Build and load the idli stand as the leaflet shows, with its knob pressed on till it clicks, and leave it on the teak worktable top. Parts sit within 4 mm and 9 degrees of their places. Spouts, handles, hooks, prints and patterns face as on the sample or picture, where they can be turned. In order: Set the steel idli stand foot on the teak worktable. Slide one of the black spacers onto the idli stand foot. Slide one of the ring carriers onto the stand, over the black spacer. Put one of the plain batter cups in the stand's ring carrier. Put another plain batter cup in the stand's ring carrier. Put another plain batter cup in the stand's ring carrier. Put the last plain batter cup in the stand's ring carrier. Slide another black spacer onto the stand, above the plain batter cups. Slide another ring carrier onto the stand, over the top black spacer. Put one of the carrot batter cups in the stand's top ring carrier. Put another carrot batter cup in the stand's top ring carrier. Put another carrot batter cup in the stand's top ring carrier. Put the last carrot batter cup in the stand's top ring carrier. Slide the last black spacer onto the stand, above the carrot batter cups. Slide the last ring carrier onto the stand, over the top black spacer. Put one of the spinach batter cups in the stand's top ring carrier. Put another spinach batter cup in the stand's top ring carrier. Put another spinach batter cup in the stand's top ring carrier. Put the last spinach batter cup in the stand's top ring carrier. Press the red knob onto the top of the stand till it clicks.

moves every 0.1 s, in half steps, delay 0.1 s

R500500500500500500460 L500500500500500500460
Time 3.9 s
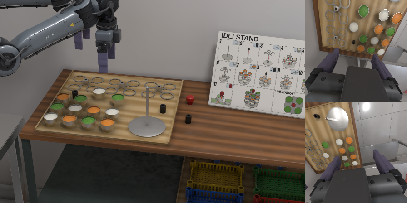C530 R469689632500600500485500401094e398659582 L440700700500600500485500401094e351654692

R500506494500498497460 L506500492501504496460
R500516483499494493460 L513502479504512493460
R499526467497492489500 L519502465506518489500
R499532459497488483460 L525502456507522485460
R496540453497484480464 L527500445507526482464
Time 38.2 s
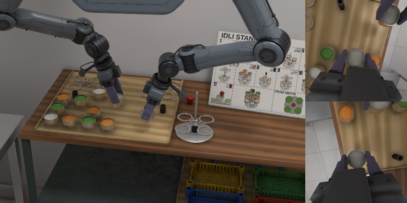C530 R504744642466594506515499599053e597659607 L478741665533594494485499401052e382652650

R590498449 L606508488e588538515
R591500450 L608506490e589534514
R592500457 L608504490e593528512
R594498464 L605504490
R594498484 L605504490
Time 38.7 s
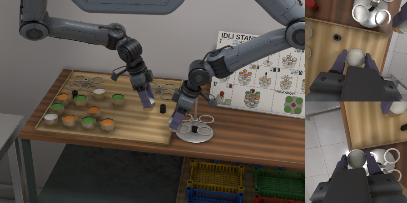C530 R526743629466594506515499599053e616642601 L505743662533594494485499401052e407662654

R590502507 L605504490
R577508536 L601508491
R560512556 L593512493
R545514546 L571512495
R535514522 L548510495
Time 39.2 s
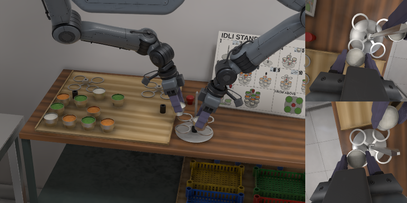C530 R550745635466594506515499599053e625629604 L535745659533594494485499401052e434665654

R518510504 L523508495
R506504500
hold
hold
R500510500 L501510501
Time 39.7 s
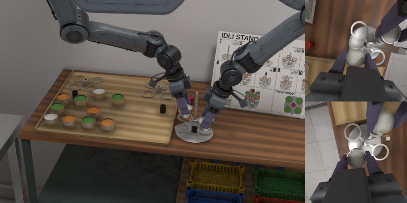C530 R554747636466594506515499599053e625628606 L540747658533594494485499401052e441664654

R500522500 L501520501
R500526500 L499524501
R500524500 L500524500
R500520500 L500518500
R500514500 L501512499
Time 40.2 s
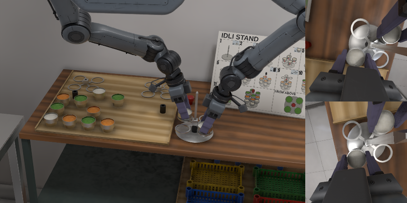C530 R554753636466594506515499599053e623632605 L540752659533594494485499401052e442664653

hold
L500502500
hold
L499500501501500501500
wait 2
R500502500500500500511 L500500500500500500511
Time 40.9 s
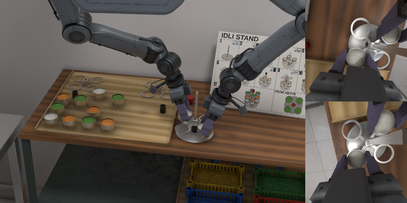C530 R554754636466594506515499599053e622633605 L540753659533594495485500401052e443664653

hold
R500500500
hold
hold
hold
